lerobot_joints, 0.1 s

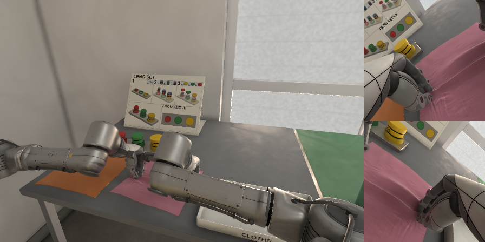R joints 71 43 -68 120 43 -91 87, 631 -54 876, 2 0 -100, 100 2 2, 0, tips 17 42 133, 25 58 135, 7 60 135, -11 44 68. L joints 62 50 -59 125 42 -93 82, 627 128 875, 2 0 -100, -100 -3 -2, 0, tips 17 -40 133, 25 -56 134, 7 -58 134, -11 -44 69. Torso joints 585. Base. Camera 135 -263 1338, 84 36 -40, 39 -92 -2
{"right_j1.pos": 71.4, "right_j2.pos": 43.2, "right_j3.pos": -68.5, "right_j4.pos": 120.4, "right_j5.pos": 43.4, "right_j6.pos": -90.9, "right_j7.pos": 87.5, "right_grip.pos": 0, "right_thumb_x.pos": 17.3, "right_thumb_y.pos": 42.5, "right_thumb_z.pos": 132.9, "right_index_x.pos": 25.1, "right_index_y.pos": 58.0, "right_index_z.pos": 134.8, "right_middle_x.pos": 6.6, "right_middle_y.pos": 60.4, "right_middle_z.pos": 134.7, "right_ring_x.pos": -10.6, "right_ring_y.pos": 44.1, "right_ring_z.pos": 68.3, "left_j1.pos": 62.1, "left_j2.pos": 49.8, "left_j3.pos": -59.4, "left_j4.pos": 125.0, "left_j5.pos": 41.6, "left_j6.pos": -93.0, "left_j7.pos": 81.8, "left_grip.pos": 0, "left_thumb_x.pos": 17.0, "left_thumb_y.pos": -40.5, "left_thumb_z.pos": 132.6, "left_index_x.pos": 25.2, "left_index_y.pos": -55.7, "left_index_z.pos": 134.1, "left_middle_x.pos": 6.8, "left_middle_y.pos": -57.5, "left_middle_z.pos": 134.1, "left_ring_x.pos": -10.6, "left_ring_y.pos": -43.6, "left_ring_z.pos": 69.4, "t1.pos": 584.6, "forward.pos": 0.0, "left.pos": 0.0, "turn_left.pos": 0.0}

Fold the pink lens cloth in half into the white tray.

{"right_j1.pos": 71.2, "right_j2.pos": 43.1, "right_j3.pos": -68.6, "right_j4.pos": 120.4, "right_j5.pos": 43.6, "right_j6.pos": -90.8, "right_j7.pos": 87.4, "right_grip.pos": 0, "right_thumb_x.pos": 16.8, "right_thumb_y.pos": 43.5, "right_thumb_z.pos": 132.4, "right_index_x.pos": 25.1, "right_index_y.pos": 57.0, "right_index_z.pos": 134.7, "right_middle_x.pos": 6.6, "right_middle_y.pos": 58.9, "right_middle_z.pos": 134.2, "right_ring_x.pos": -10.6, "right_ring_y.pos": 44.0, "right_ring_z.pos": 67.7, "left_j1.pos": 61.9, "left_j2.pos": 49.7, "left_j3.pos": -59.7, "left_j4.pos": 124.8, "left_j5.pos": 41.6, "left_j6.pos": -92.9, "left_j7.pos": 81.7, "left_grip.pos": 1, "left_thumb_x.pos": 16.5, "left_thumb_y.pos": -41.5, "left_thumb_z.pos": 132.6, "left_index_x.pos": 25.2, "left_index_y.pos": -55.7, "left_index_z.pos": 134.1, "left_middle_x.pos": 6.8, "left_middle_y.pos": -57.1, "left_middle_z.pos": 134.6, "left_ring_x.pos": -10.6, "left_ring_y.pos": -44.1, "left_ring_z.pos": 68.0, "t1.pos": 584.1, "forward.pos": -0.1, "left.pos": 0.0, "turn_left.pos": 0.0}
